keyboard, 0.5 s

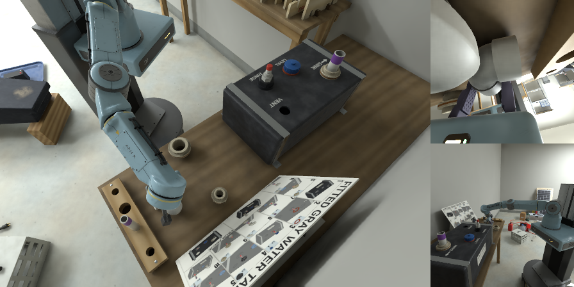R -200 700 252, -41 86 32, -80 -17 -58, 42. Camera 729, 0 86 51, 100 1 0

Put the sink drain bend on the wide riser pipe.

> d41 r54 w27 i5 q4 l7 x9
